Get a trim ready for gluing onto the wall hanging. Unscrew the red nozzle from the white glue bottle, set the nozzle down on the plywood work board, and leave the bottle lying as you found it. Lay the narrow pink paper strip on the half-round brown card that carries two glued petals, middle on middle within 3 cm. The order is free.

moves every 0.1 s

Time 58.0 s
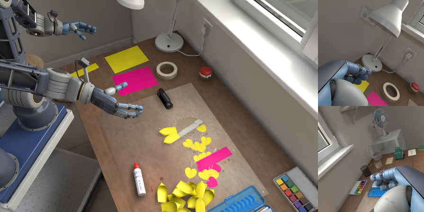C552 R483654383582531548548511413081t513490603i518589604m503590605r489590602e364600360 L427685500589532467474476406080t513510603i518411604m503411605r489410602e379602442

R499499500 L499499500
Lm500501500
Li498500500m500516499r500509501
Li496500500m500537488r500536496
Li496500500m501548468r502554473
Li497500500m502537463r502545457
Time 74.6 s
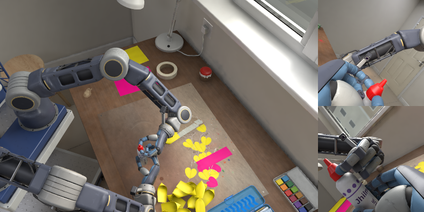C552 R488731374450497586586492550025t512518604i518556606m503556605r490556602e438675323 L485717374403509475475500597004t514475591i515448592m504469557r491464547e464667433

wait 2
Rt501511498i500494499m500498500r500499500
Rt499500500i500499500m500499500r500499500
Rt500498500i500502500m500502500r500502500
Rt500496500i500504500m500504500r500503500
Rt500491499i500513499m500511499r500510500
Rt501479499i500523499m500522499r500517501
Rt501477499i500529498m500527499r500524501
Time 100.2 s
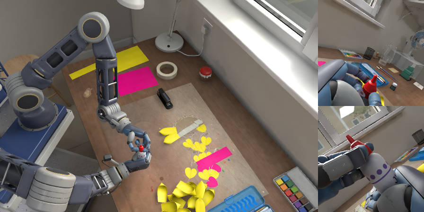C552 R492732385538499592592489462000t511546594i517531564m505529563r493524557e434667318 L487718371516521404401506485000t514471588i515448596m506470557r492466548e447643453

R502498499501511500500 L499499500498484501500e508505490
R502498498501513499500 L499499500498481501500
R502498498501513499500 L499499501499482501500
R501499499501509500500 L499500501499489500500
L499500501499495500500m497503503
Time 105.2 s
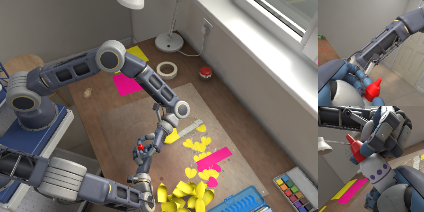C552 R479733383438505578578496563000t511546594i517531564m505529563r493524557e438670327 L484718374409532475476507597010t514478591i515446592m505464562r492466555e461660435

Lt499502500i500505500
Lt500501500i500501500
Lt501493497i501507496m500500499r500500499
Lt502485494i503513492m500500498r500500497
Lt502480491i503517489m500500497
Li503516491
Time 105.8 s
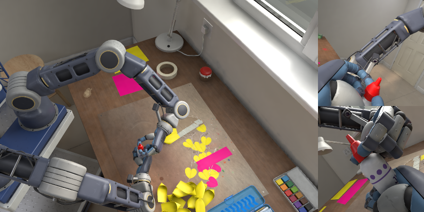C552 R479733383438506578578496563000t511546594i517531564m505529563r493524557e438670327 L484718374409532475476507597007t515476590i518449590m505463559r492466553e461660435

R500499500 Lt502481491i501517490m500500497r500500498
L498499500r500500498
Lm500500497r500500498
Lr500500498
hold
Lm500499498r500499498
Lm500503502
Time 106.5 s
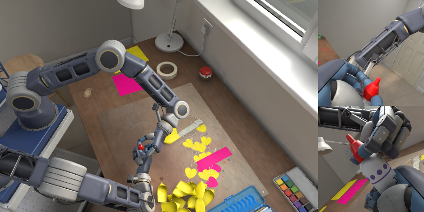C552 R479733383438505578578496562000t511546594i517531564m505529563r493524557e438671327 L484718374409532475476507597006t514475590i515449591m505463554r492466549e461660435

hold
Lr500500499
Lm500503503
Lm500503503
Lm500503503
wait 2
Lm499502504
Lm499501505
Lm499501505
Lm500500506
Lm500500507
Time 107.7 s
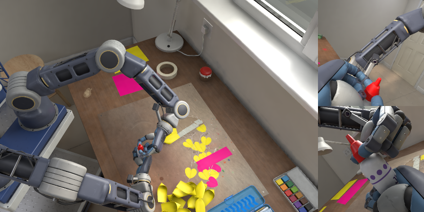C552 R479733383438505578578496562000t511546594i517531564m505529563r493524557e438671327 L484718374409532475476507597002t514475590i515449592m504471561r492465548e461660435

R500498500500501500500 L498500500500499500500m501499507
R502498501500506500500 L498500500500493501500
R503498502500510499500 L497500500499485501500
R503498503501512499500 L497500500499482501500
R504498503501513500500 L497500500499482502500
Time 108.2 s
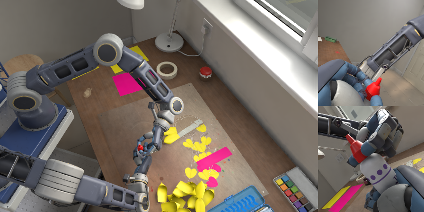C552 R480733384449505586585494552000t511546594i517531564m505529562r493524557e437669324 L484718374414531458459508591002t513475590i515448593m505471564r492465548e458656441

R504498502500513500500 L497499499498481502500
R503498502500512499500 L497499499498482501500m499501496
R502498502500508500500 L497499499499489501500m499501494
L497500499500496500500m499501491
Lm500500497
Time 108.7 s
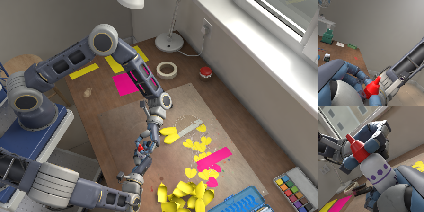C552 R483733385464504593593493536000t511546594i517531564m505529562r493524557e435666321 L485718373426529440439508579002t513474588i515446594m504471559r492465548e454651448

L498499499500499500500t504484493m500500502
R500498502499501500500 L498499498500498500500m501500504
R501498502500506500500 L498499498499492501500
R502498503501510499500 L498499499498485501500
R502498503500512499500 L498500499498482501500
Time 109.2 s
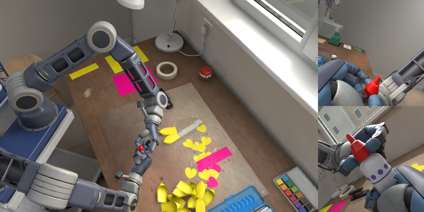C552 R484733385471504596595492529000t511546594i517531564m505529562r493524557e434666320 L485718373433527431430508571002t512473587i514445595m505471561r492465548e452650451

R502498503500512500500 L498500499499482501500
R501499504500508500500 L499500499499488501500
Lm500499501
L500499498m499499502
R498498502499501499500 Lm499499503
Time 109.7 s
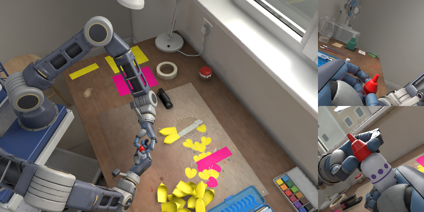C552 R485733385482503598598492518000t511546594i517531564m505529562r493524557e434665318 L485718373444526421420508559001t512471584i515444596m505471561r492465548e449648455

Lm499499504
Lm499497497
Lm500498496
Lt505487498m501499495
Lm502499494
Lm501499497
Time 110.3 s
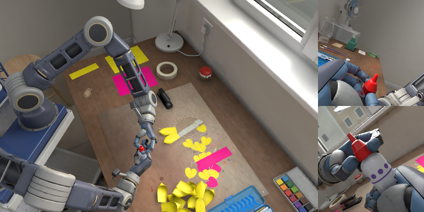C552 R485733385482503598598492518000t511547594i517531564m505529562r493524557e433665318 L485718372444526421420508559002t512471583i515444596m505469556r492465548e449648456

Lm500499500
hold
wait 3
L499499498
R498499503499502499500 L499499497500498500500
R499498504499506499500 L499498497500492500500
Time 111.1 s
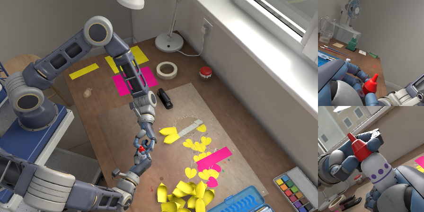C552 R485733385483503599598492517000t511547594i517531564m505529562r493524557e433665318 L485718372445526420419508558002t512471583i515444596m505468556r492465548e449648456

R500498504499510499500 L499498498499486500500
R501498504500511498500 L500498498498484501500
R501499504500511498500 L500499498499485501500
R499499504499508499500 L500499498500490501500m500502500
R498499504
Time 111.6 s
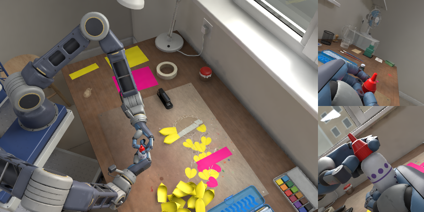C552 R487732385500502600600491500000t511547594i517531564m505529562r493524557e432665316 L485718371465524410408507538001t511470581i515445597m505467557r492465548e446647461

Lm499504500
Lm499505499
Lt504492501i502516489m499503498
L500498499t501497501i500506497m500500499
L501498500t500501500i501499499m501498501
L501499501t499503501i501497499m501498501
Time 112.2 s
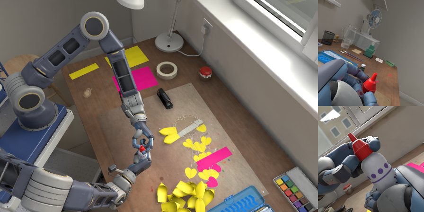C552 R488732385500502600600491500000t511547594i517531564m505529563r493524557e432665317 L485718372465524409408507538000t511469581i514444598m504468556r492465548e445647461

L501499501t499506501i500496498
L501499501t500511506i499492495m500498503r500501503
R498499502499499499500 L501499501499501499500t502514508i499496496m500498504r500501505
R497499501499495499500 L500499501500507499500t502513507i499500496r500500506
R496499500499491500500 L500498501501514499500t503505504i500503498m500498503r500500505
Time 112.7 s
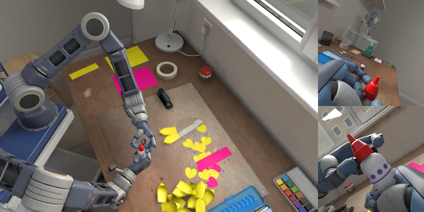C552 R487732386497503600599490503000t511547594i517531564m505529563r493524558e433665317 L486718373462524411409508541019t512484589i514438593m505466560r492466552e446648461

R495499499499488501500 L500499500501517499500t502497501i500503499m500498502
R495499499499487501500 L500499500501518499500t501494501
R495499499499487501500 L499499500501518499500i500501500m500499501
R496499499499488500500 L499499500500517499500
R496499499499488500500 L500499500500517499500
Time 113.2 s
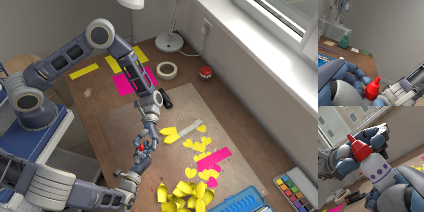C552 R484732385474504596596492526000t511547594i517531564m505529563r493524558e434665319 L485718373435526429428509569015t514480591i514441592m505464562r492466555e452650453

R495499499499487501500 L500499500501517498500
R496499498499487501500 L500499500501518498500
R496499498499487501500 L500499500501518499500
R496500498499488501500 L500499500501517499500
R496499498499488500500 L500498499501517499500
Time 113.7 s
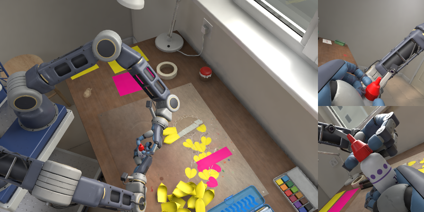C552 R481733384451505587587495549000t511547594i517531564m505529563r493524558e437668323 L485718374416529455455509589015t514480591i514441592m505464562r492466555e458656444

R496499498499487500500 L500498499501517499500
R496499498499488501500 L499499499501516499500
R497499499500493501500 L499499500500510500500
hold
L499499500
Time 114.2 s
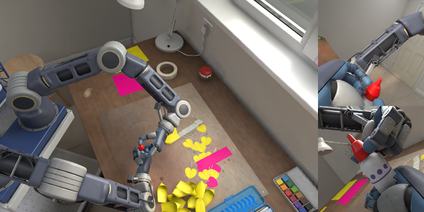C552 R479733383438505578578496562000t511547594i517531564m505529563r493524558e438671326 L485718375408530474476508597015t514480591i514441592m505464562r492466555e462662437

hold
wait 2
L498499499t501498500i501505500
L496499499
L496500499t501498500i501505500
L496500499t500497500i500505500
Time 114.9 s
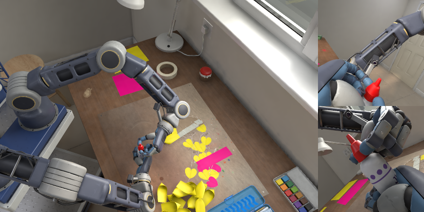C552 R479733383438505578578496562000t511547594i517531564m505529563r493524558e438671326 L485718374408530474475508597010t515478591i515445592m505464562r492466555e461662437

Li500505500
Lt500501499i500501499
Lt500494497i501507496m500500499r500500499
Lt501486493i503513491m500500498r500500497
Lt502481491i504517489m500500497
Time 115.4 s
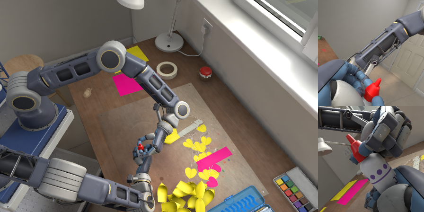C552 R479733383438505578578496562000t511547594i517531564m505529563r493524557e438671326 L484718374408530474476508597007t515476590i515449591m505463560r492466554e461661437

Li503516490
Lt502481491i503517490m500500497r500500498
Lt502486494i503514493r500500498
Lt501490496i501511495m500500497r500500498
Lt501493498i502509497r500500498
Lt501491496i502511495m500500498r500500498
Lt501489495i502513494m500500498r500499498
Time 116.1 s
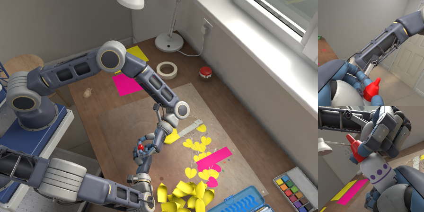C552 R479733383438505578578496562000t511547594i517531564m505529563r493524558e438671326 L484718374408530474476508597007t515475590i515448591m505463555r492466549e461661437

Lt502487495i503514493m500504501
hold
hold
hold
Lt501487494
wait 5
R501498501500505500500 L498499500500493500500
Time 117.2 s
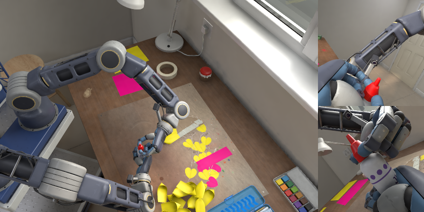C552 R479733383438505578578496562000t511547594i517531564m505529563r493524558e438671326 L484718374408530474476508597004t514475590i515448591m505467556r492465548e461661437

R502498502500511499500 L498499500500485501500
R502498502500513499500 L498499501499482501500
R503499502500512499500 L499500501499481501500
R503499502500513499500 L499500500499481501500m499502501
R502499502501512499500 L499499500499483501500
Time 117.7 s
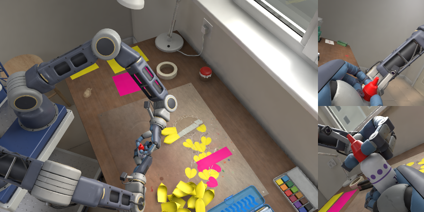C552 R482733385458505590590494543000t511547594i517531564m505529563r493524557e436667322 L484718373420528446446509584003t514474589i515449592m505467556r492465548e456654447

R501499501500507499500 L499499501499490501500m498503502
Lm499504502
R499499500500501500500 Lt502489496
L499499500500499500500m501502500
R499499500500502500500 L499499499500497500500
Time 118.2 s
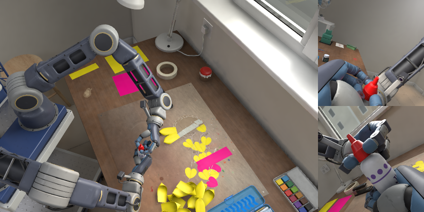C552 R483733385463504593593493537000t511547594i517531564m505529562r493524557e435666321 L484718373425527439439509579001t513473588i515448594m504470557r492465548e454653450

R501498501500506499500 L499499500500491501500
R502498502500511499500e495498491 L499499500499485501500
R503499502500514499500 L499499500499482501500
R503499501500513498500 L499499500499482502500
R501499501500508499500 L499499501499489501500
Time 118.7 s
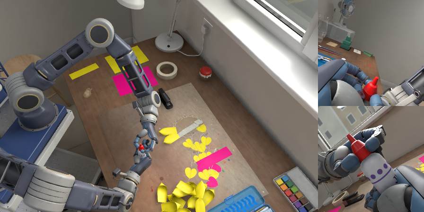C552 R485733386481504598598491520000t511547594i517531564m505529562r493524557e433665318 L485718372442524422421508561001t514474589i515449594m504470556r492465548e450650457

L499499500500496500500
hold
R499499500499501499500 L499499500
hold
hold
